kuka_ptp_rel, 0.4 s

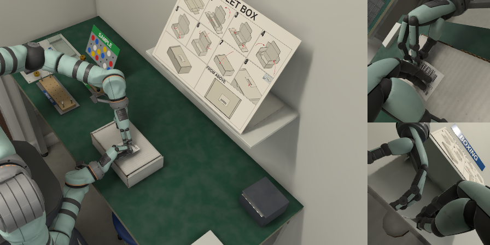R joints 0 7 -45 95 -88 -57 118, 431 -52 86, 88 -4 -47, 47 -2 88, 0, tips 12 37 104, 19 43 106, 3 46 105. L joints 62 32 -65 79 -109 72 107, 458 24 82, 2 8 -100, 21 98 8, 64, tips 13 1 105, 18 -78 105, 3 -75 105. Torso joints 294. Base. Camera 11 -763 1216, 45 47 -76, 77 -63 6

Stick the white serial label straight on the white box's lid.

R: PTP_REL {A1 0.32, A2 -0.15, A3 0.38, A4 0.57, A5 0.67, A6 0.60, A7 -1.26}
R: SET_thumb({thumb_x -5.4, thumb_y -23.0, thumb_z 10.9})
R: SET_index({index_x 2.3, index_y 19.7, index_z 9.8})
R: SET_middle({middle_x -0.7, middle_y 9.8, middle_z 4.8})
L: PTP_REL {A1 0.10, A2 -0.06, A3 0.00, A4 0.10, A5 -0.06, A6 0.04, A7 0.21}
L: GRIP(71.9)
L: SET_index({index_x 0.4, index_y -1.2, index_z 0.1})
L: SET_middle({middle_x 0.0, middle_y -3.3, middle_z -0.9})
